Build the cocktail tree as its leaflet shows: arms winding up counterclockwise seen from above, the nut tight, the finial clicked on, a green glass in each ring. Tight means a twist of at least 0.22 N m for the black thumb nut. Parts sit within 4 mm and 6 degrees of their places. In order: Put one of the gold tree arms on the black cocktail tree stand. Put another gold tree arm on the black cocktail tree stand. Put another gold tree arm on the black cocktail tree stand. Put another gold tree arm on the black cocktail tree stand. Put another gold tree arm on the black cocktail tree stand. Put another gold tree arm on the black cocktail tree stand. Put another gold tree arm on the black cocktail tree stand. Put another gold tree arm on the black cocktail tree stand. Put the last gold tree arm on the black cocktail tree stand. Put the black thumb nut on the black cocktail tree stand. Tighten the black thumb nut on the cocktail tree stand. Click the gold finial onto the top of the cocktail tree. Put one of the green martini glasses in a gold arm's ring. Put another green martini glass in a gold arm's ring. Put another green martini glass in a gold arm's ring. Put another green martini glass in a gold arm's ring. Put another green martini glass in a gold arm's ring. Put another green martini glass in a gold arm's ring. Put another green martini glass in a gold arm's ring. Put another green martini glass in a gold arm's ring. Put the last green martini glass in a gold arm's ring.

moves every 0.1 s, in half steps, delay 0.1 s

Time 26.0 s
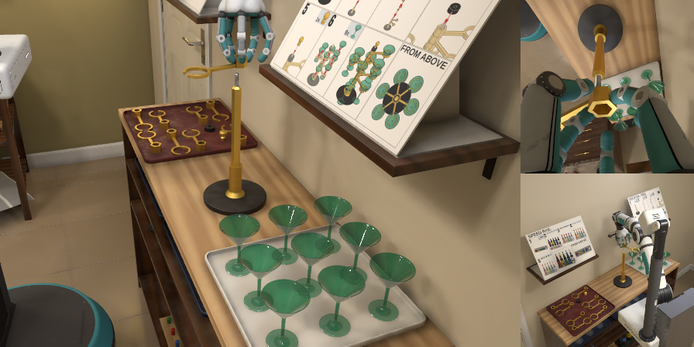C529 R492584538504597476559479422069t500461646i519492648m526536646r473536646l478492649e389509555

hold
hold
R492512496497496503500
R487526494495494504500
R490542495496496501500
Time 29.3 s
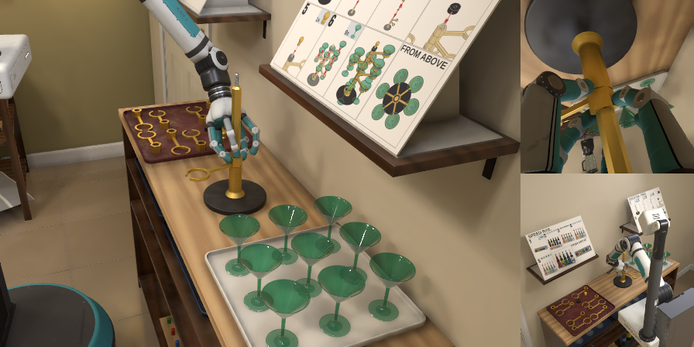C529 R490649539530577443555438444069t500461646i520496648m526536646r475537648l479496647e400527566

R498498501498500501500r497498497
Rr496498497l492498499
R497500499i508498501l492497500
Ri503499501r499501500l497499501
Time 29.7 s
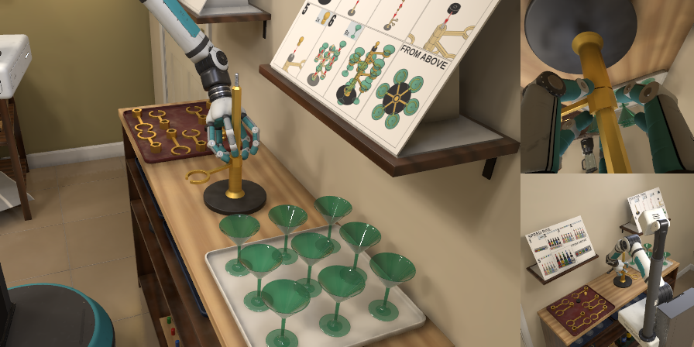C529 R490649539530576443555437445069t500461646i527494647m526536646r472535645l472494646e400527566

Ri500500501r502503503l500500501
hold
Rr503501502
Rr504499501
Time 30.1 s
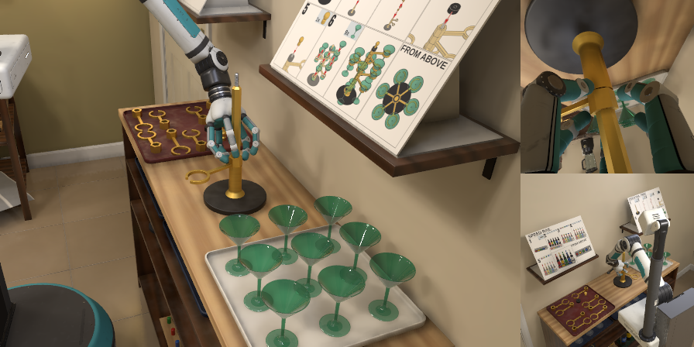C529 R490649539530576443555437445070t500461646i528493648m526536646r473537647l470493647e401527566

Rr504498500
Rr503497499
hold
R498496501r499499498
R491490510r497501498
R482482519r494503498
R470474530i500499500r496503500
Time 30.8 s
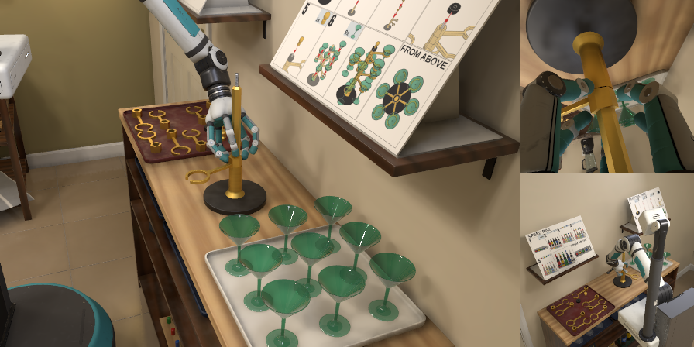C529 R489648540530576443555437445068t500461646i528494648m526536646r475534645l471493647e400526567

R464470536i500498499r499501501l501499500
R459466540503498501500r502500502l500498500
R454464542503494503500i501498499
R444462544506484506500
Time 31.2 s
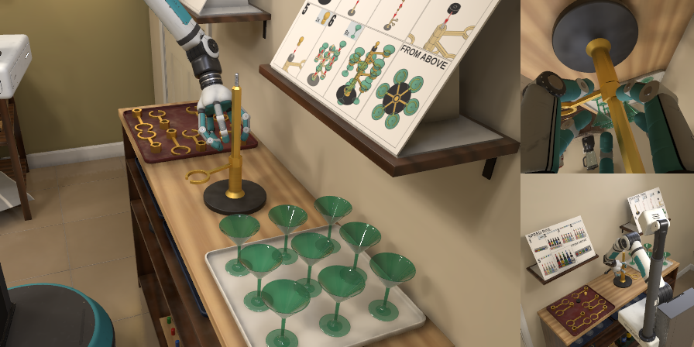C529 R482642548530577444555438445070t500461646i528492647m526536646r472537646l471492647e395519570

R437462549509478512500
R436460557507476514500
R439460567505476513500
R443460572503478514500l500499499
